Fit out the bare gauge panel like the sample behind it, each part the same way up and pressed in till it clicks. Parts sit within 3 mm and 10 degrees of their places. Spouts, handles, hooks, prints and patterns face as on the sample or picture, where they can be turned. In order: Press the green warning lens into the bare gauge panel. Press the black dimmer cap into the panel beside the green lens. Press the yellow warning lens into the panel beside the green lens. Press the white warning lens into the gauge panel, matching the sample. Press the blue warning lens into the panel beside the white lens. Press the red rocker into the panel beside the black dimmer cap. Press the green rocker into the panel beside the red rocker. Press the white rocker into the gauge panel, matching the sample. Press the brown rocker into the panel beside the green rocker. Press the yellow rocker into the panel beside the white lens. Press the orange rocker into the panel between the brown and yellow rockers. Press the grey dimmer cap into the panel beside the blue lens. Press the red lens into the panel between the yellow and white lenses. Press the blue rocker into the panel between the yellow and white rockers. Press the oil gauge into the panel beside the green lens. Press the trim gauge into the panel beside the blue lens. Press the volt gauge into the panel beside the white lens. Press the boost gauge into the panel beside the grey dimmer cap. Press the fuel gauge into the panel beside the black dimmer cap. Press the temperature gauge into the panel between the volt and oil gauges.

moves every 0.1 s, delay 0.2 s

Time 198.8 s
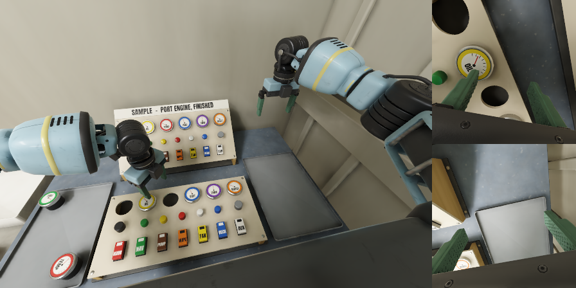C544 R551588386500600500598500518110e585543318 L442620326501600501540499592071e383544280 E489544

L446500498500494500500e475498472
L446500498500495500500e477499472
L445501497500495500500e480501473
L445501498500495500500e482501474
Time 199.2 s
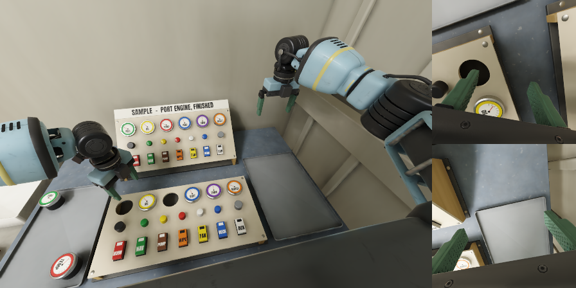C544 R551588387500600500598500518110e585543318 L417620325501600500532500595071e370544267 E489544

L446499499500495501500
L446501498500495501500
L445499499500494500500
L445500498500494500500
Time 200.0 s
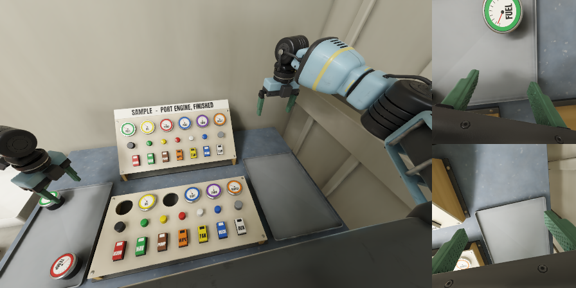C544 R551588386500600500598500518110e585543318 L369620322501600500516500599071e359545249 E489544

L470515499500496501500
L484516499500497501500
L495512500
L500506501501499500500
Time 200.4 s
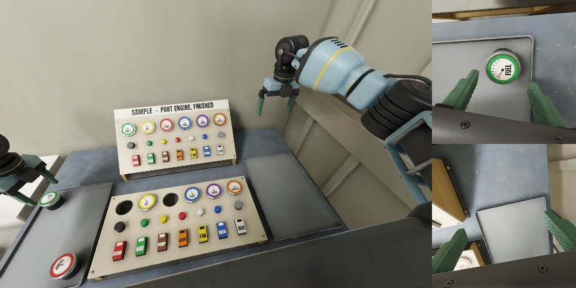C544 R551588386500600500598500518110e585543318 L350624321501600499509500600071e358548248 E489544

hold
hold
hold
L502502498
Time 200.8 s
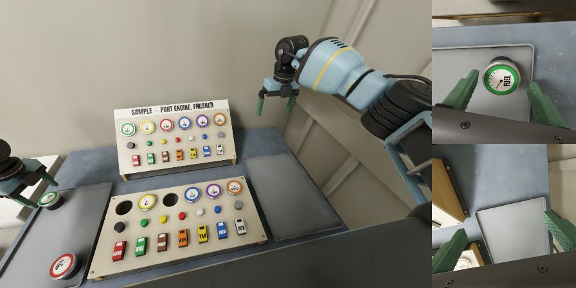C544 R551588386500600500598500518110e585543318 L349627321501600500507500600071e358549248 E489544

L504503497
L503505498
L501506499
L500508500
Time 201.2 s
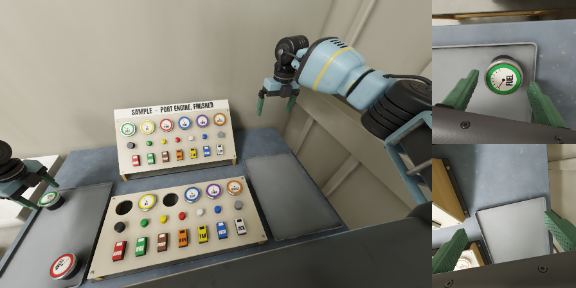C544 R551588386500600500598500518110e585543318 L350628321501600500507500600071e358550248 E489544

L500508500500499500472
hold
L500501500
hold
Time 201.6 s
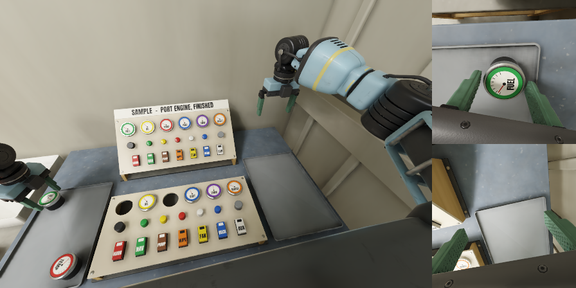C544 R551588386500600500598500518110e585543318 L350632320501600500507500600058e358551248 E489544

L500499500
L500494500
L500486500
L500478500
L501473500500502500500
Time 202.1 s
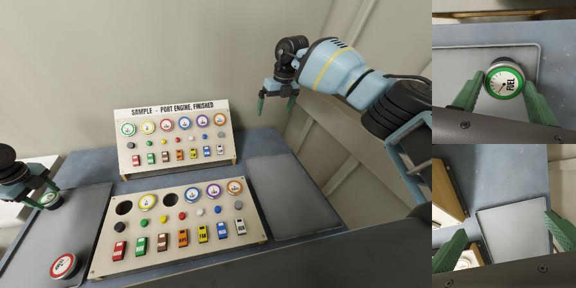C544 R551588386500600500598500518110e585543318 L350631320501600500507500600057e358551248 E489544

L503471500500509500500e498487496
L507472500499516500500e499486496
L517478498499525500500e499490496
L525485497500532500500e498495494
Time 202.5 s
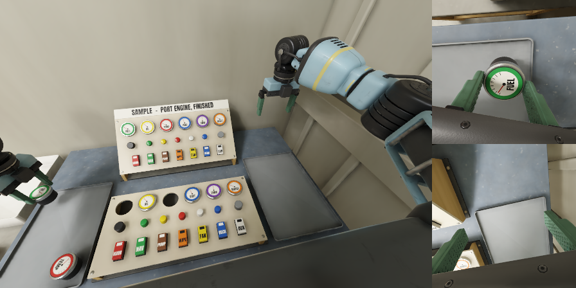C544 R551588386500600500598500518110e585543318 L350620320500600500512500599057e357546246 E489544

L529490496500534500500e499496495
L530495495500534499500e499497498
L531497496500534499500
L531501495500534500500
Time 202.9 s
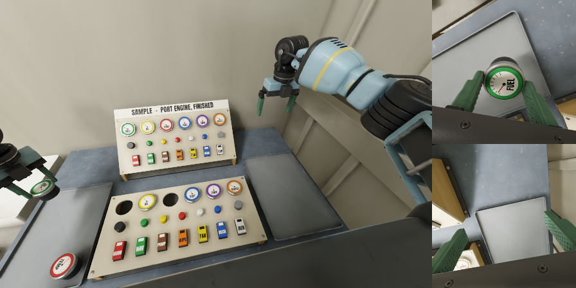C544 R551588387500600500598500518110e585543318 L360613319500600500554500584057e357543244 E489544

L531499496500535500500
L531499496500535499500
L531500496500534499500e502497504
L530500496500534500500e503496506
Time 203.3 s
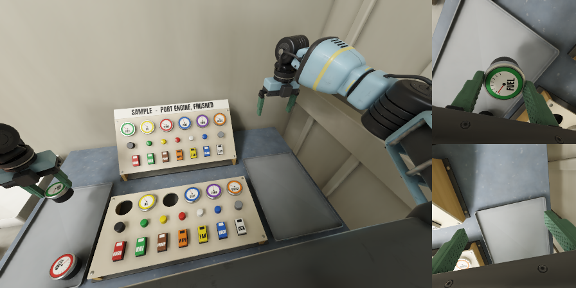C544 R551588386500600500598500518110e585543318 L373612317500600500589500545057e357543244 E489544

L531500496500534500500e503498507
L531500495500534499500e504499509
L530500495500535499500
L530498496500535499500
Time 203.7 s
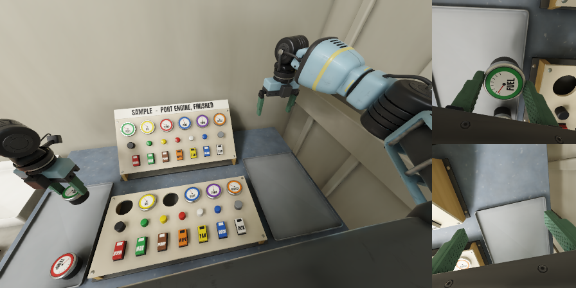C544 R551588387500600500598500518110e585543318 L387612316500600500600500494057e358542247 E489544

L531500496500534500500
L531500496500534500500
L531501495500534499500e507497513
L530502496500534499500
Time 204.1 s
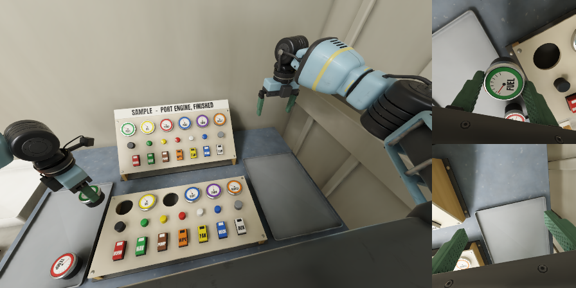C544 R551588387500600500598500518110e585543318 L401612315500600500583500445057e360542251 E489544

L529503496500534500500
L527506496500534500500
L519508497500531499500
L511510498500526499500e504502507
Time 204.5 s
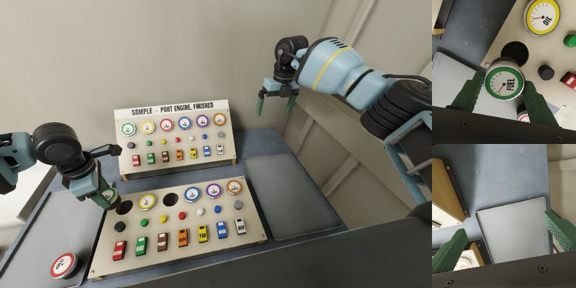C544 R551588387500600500598500518110e585543318 L414613313500600500544500410057e363542257 E489544

L505509499501519499500
L501505500501511500500
L500502500500505500500
hold
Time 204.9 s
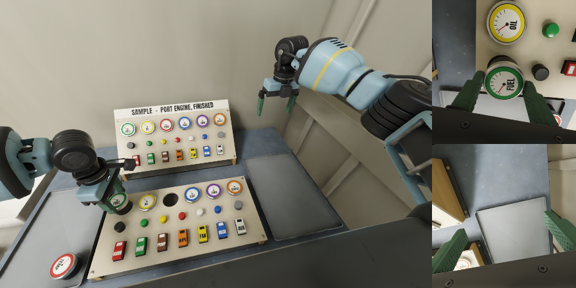C544 R551588386500600500598500518110e585543318 L420617312500600500506500400057e365543261 E489544

hold
hold
L498501502
L497502504500499500500
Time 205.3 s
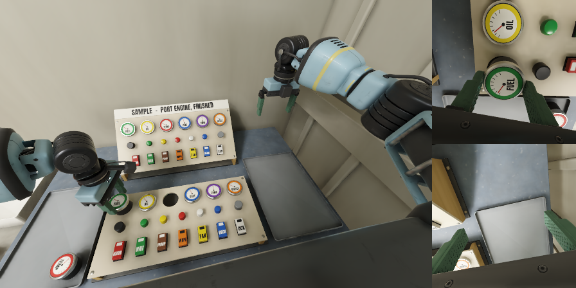C544 R551588386500600500598500518110e585543318 L420617312500600500501500400057e365543261 E489544

hold
L500501501
L501503500
L500506500
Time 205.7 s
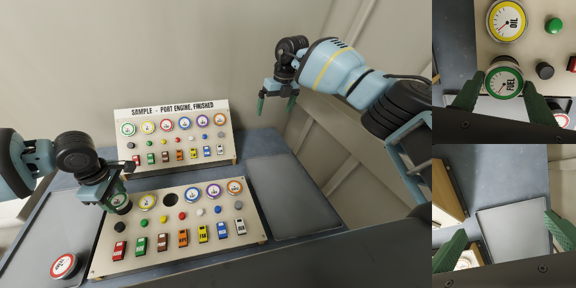C544 R551588386500600500598500518110e585543318 L419618313500600500502500400057e366544261 E489544

L500511500
L500515500
L500517500
L500517500
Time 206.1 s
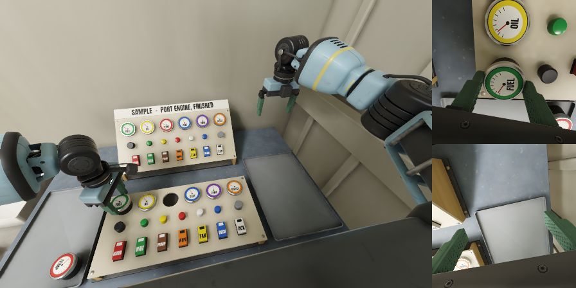C544 R551588386500600500598500518110e585543318 L419622313500600500502500400057e366545261 E489544

L500517500
L499516500
L499518500
hold
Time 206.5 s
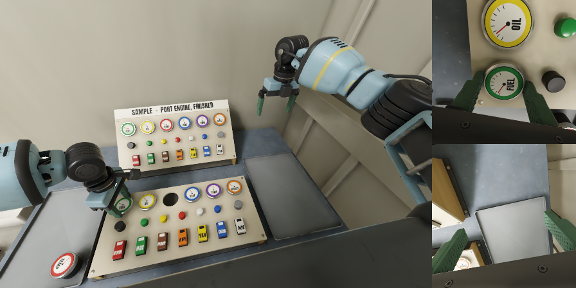C544 R551588387500600500598500518110e585543319 L419627314500600501502501400057e366548263 E489544

hold
hold
L499507500e501499501
L499500500
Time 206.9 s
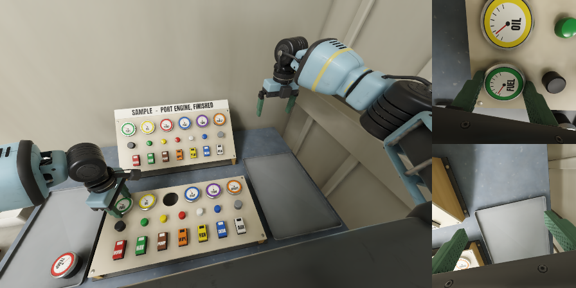C544 R551588387500600500598500518110e585544319 L419627314500600500502500400057e366549263 E489544

L499498500
hold
hold
hold
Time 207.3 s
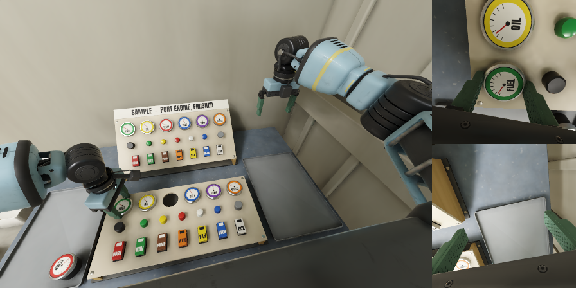C544 R551588386500600500598500518110e585543318 L420627312500600500502500400057e366548262 E489544

L500500500
hold
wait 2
L500500500500500500511
hold
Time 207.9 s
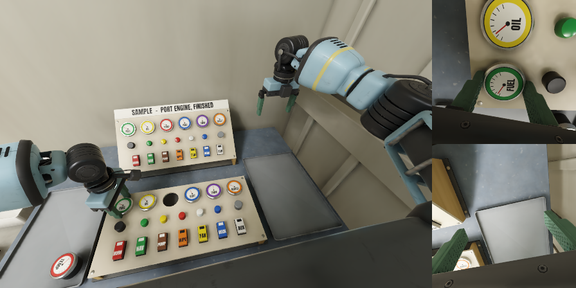C544 R551588387500600500598500518110e585543318 L420627313500600500502500400057e367548263 E489544

hold
hold
hold
L499493499
L497483497
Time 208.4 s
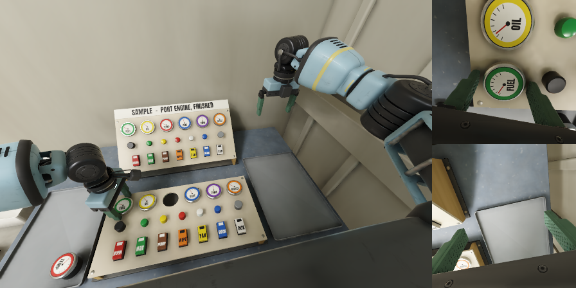C544 R551588387500600500598500518110e585543318 L420627313500600500502500400068e367548263 E489544

L491482486500504500500
L482488472500510500503
L476493464500516500500
L474497461500520499500
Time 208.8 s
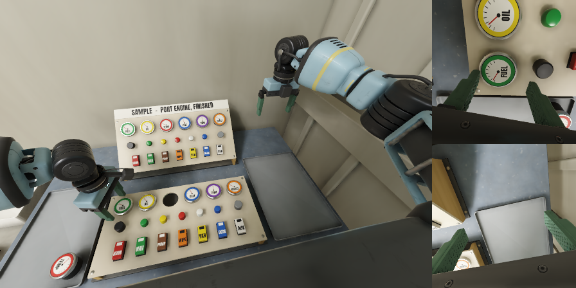C544 R551588387500600500598500518110e585543318 L417621308500600500497500400068e364546259 E489544

L474499460499522499500
L474500460500523500500
L475502461500523500500
L476505462500522500500
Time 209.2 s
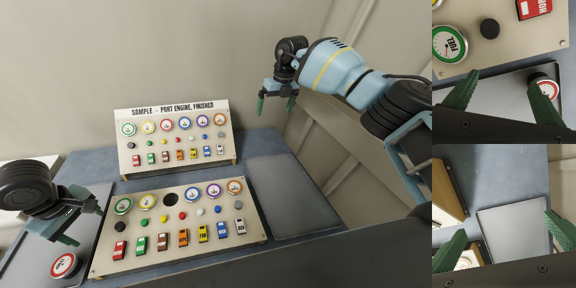C544 R551588387500600500598500518110e585543318 L405620291500600500467500405071e355546239 E489544

L481510469500520500500
L487514479500518500500
L493514489500514500500
L497511497500509500500
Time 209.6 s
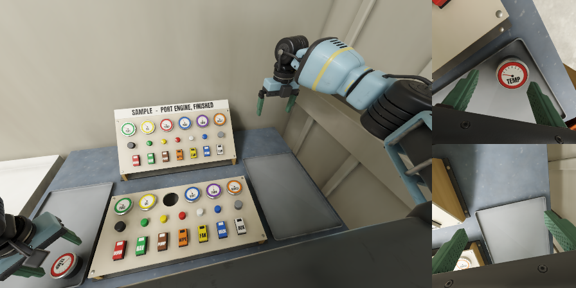C544 R551588387500600500598500518110e585543319 L396623277500600500439500421071e351548218 E489544

L499506500
hold
hold
L498506501
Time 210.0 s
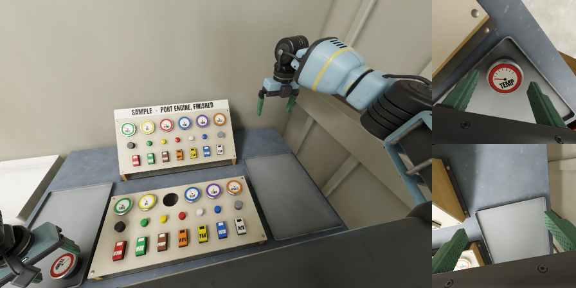C544 R551588387500600500598500518110e585543318 L394627274500600500430500428071e351549214 E489544

L496511501
L497512501
L500511500500500500472
hold
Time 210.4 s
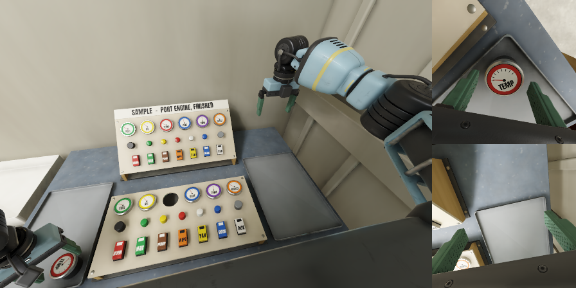C544 R551588387500600500598500518110e585543318 L393630275500600500431500428071e351550215 E489544

L500502500
hold
L500498500500499500500
L500489500500494500500
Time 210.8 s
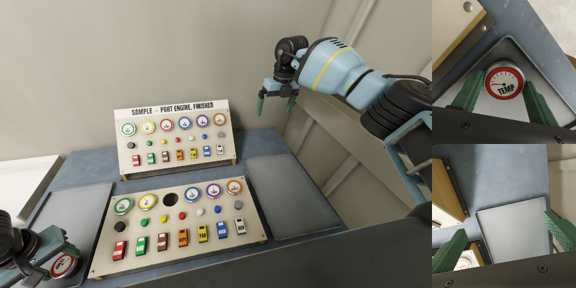C544 R551588387500600500598500518110e585543318 L393632275500600500431500428057e351550216 E489544

L500477501500487500500
L504466507499479500500
L510460513499473500500
L521466522499471501500e501485532
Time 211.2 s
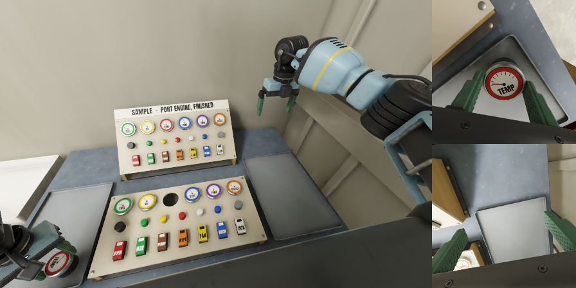C544 R551588387500600500598500518110e585543318 L393625275500600500442500419057e351550214 E489544

L531477528499471501500
L540488527499471501500
L546496523500471500500
L546499524500471500500
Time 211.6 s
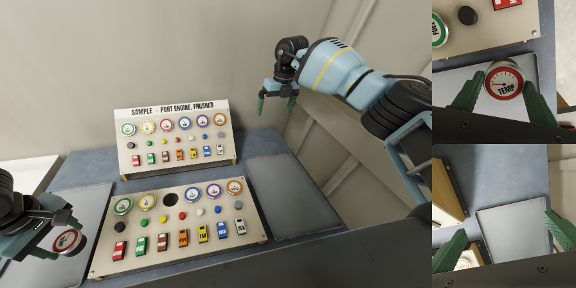C544 R551588386500600500598500518110e585543318 L404612285500600500481500402057e352544227 E489544

L545500528500471500500
L544501531500471500500e529494554
L543500531500471500500
L543499531500470500500
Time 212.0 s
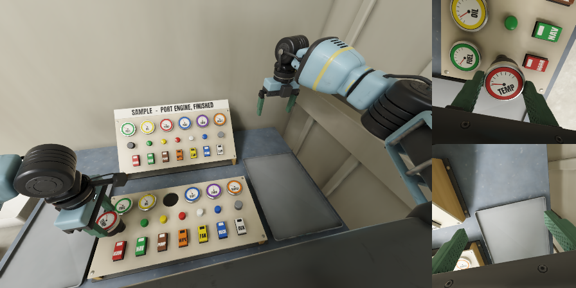C544 R551588386500600500598500518110e585543318 L425612297500600499525500403057e361542252 E489544

L543501530500470500500
L542502530500471501500e538500538
L539504528501472501500e537500532
L531508522501474500500e529504523
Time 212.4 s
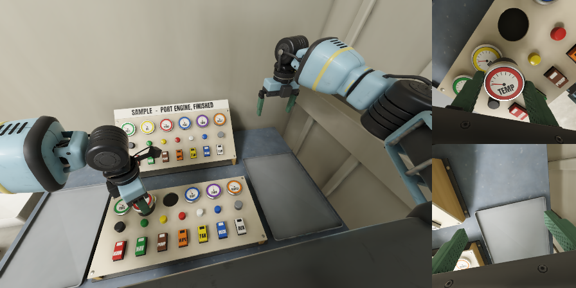C544 R551588386500600500598500518110e585543318 L444612311500600499564499424057e376541273 E489544

L521511515501478500500
L510511507500484500500
L503507502500490500500
L500504500
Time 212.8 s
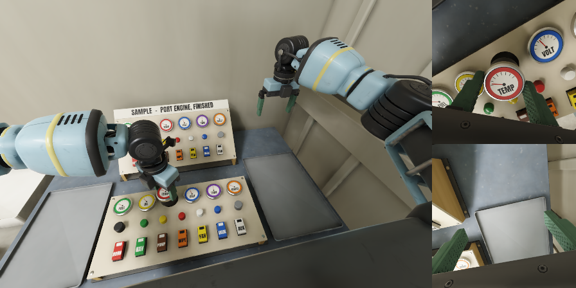C544 R551588386500600500598500518110e585543318 L456616319500600499587500451057e389542284 E489544

hold
hold
L500502501500499500500
L500504503500497500500
L500505502
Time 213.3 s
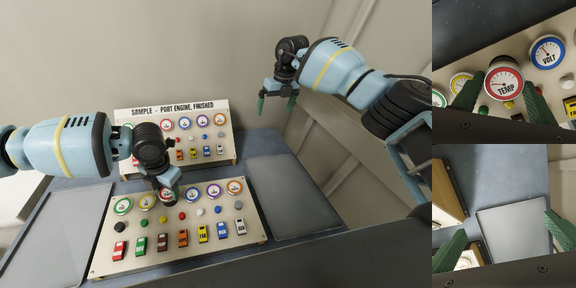C544 R551588386500600500598500518110e585543318 L457617319500600499590500457057e390544285 E489544

L500506501
L500511500
L500516500
L500517499
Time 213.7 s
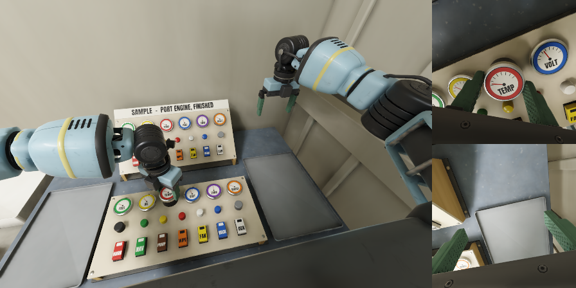C544 R551588386500600500598500518110e585543318 L457619320500600499591500459057e391545285 E489544

L500516500
L500517500
L500517501501500499500
L500518501
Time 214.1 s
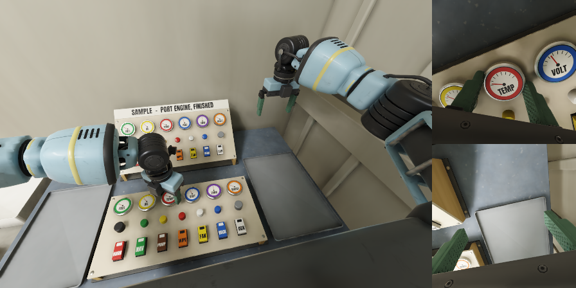C544 R551588386500600500598500518110e585543318 L457626320499600499591500459057e392549286 E489544

hold
hold
L500516501
L500515501
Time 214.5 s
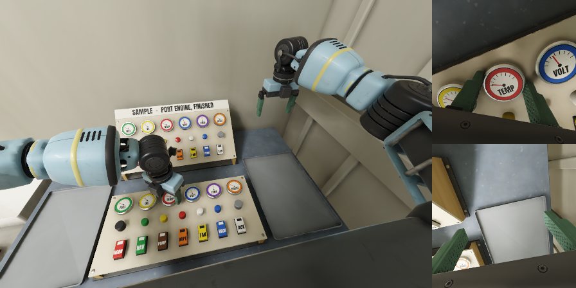C544 R551588387500600500598500518110e585544319 L457627321500600500591500459057e392550286 E489544

L500507500e501500500
L500500500
L500498500
hold
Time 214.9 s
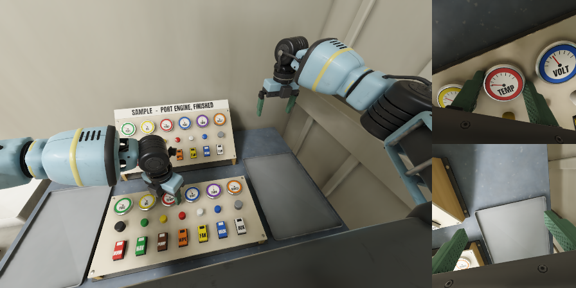C544 R551588386500600500598500518110e585544318 L457627320500600500591500459057e391550286 E489544

hold
hold
L500500500500500500500
hold
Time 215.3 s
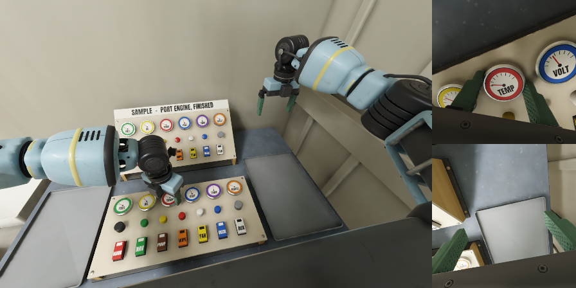C544 R551588387500600500598500518110e585543318 L457627320500600500591500459057e391549286 E489544

hold
hold
L500500500500500500510
hold
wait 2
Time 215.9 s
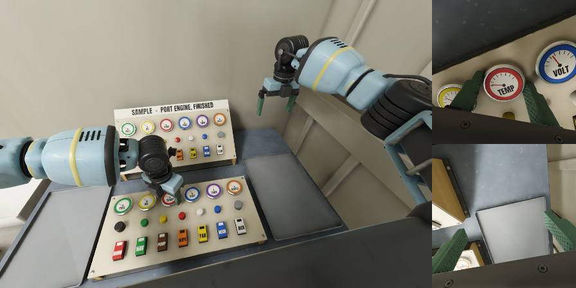C544 R551588387500600500598500518110e585543318 L457627320500600500591500459065e391549286 E489544

hold
L499493499
L499482499
L494472497
L487467493499500500540
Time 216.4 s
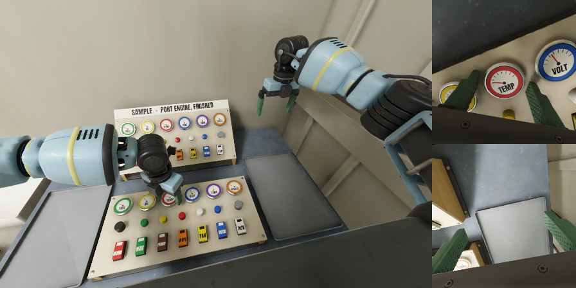C544 R551588387500600500598500518110e585543318 L456625320500600500591500459067e391549285 E489544

L475472487499500500540
L465481481500500500536
L460491477e464492469
L459496477e466495466
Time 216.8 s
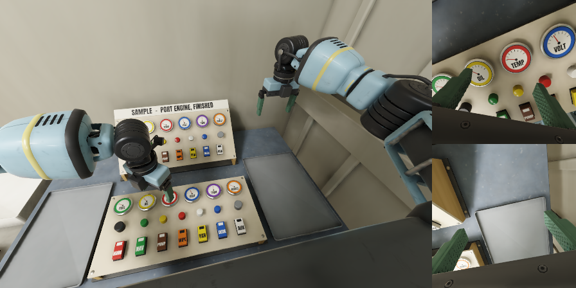C544 R551588387500600500598500518110e585543318 L448612315500600500591500459096e384542280 E489544

L459500477e467500463
L458499478e469501459
L458501477499500499500e471503457
L459500477e474502455
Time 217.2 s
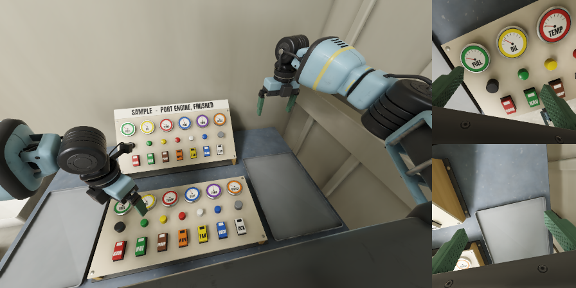C544 R551588386500600500598500518110e585543318 L430610305500600500591500459110e369540265 E489544

L459501477
L460499479
L466500482
L474500485
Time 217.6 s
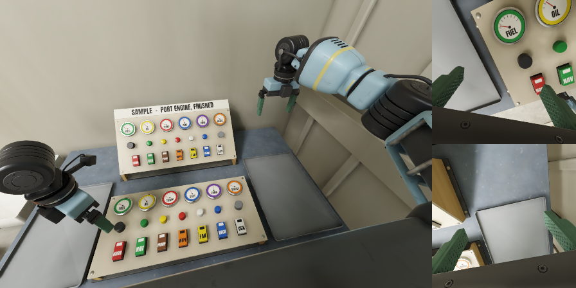C544 R551588386500600500598500518110e585543318 L411610295501600500591499459110e357541245 E489544

L482500490
L489500495
L495500498
hold
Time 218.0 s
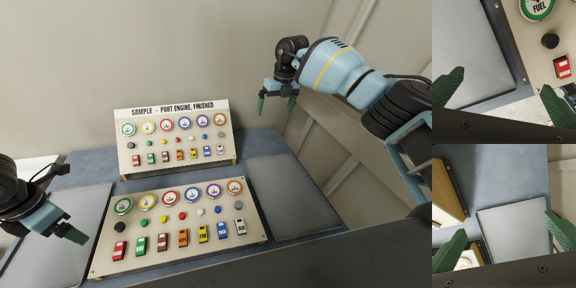C544 R551588386500600500598500518110e585543318 L401610289501600500591499459110e353544230 E489544

hold
hold
hold
hold
